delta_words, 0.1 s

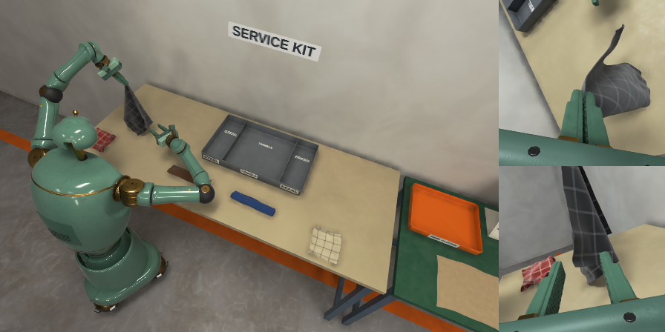R -430 1110 1109, -75 3 66, 66 1 75, 42. L -577 923 1242, 52 85 8, -80 51 -30, 2. Base. Camera 1287, 5 78 62, 100 -7 0

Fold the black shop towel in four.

R left 2 away 3 cw 1 L left 1 away 7 tipnear 3 ccw 8 tipright 1 close 2 B500500500
